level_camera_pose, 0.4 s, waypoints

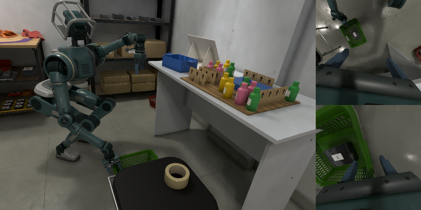R -231 1000 1007, 21 97 10, -89 23 -40, 64. L -103 355 1280, 0 100 0, 18 0 98, 110. Base. Camera 1119, 3 43 90, 100 -7 0
R442750502521597510411523460064 L474589570500600500518500598110 B500500500

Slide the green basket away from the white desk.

R443757502
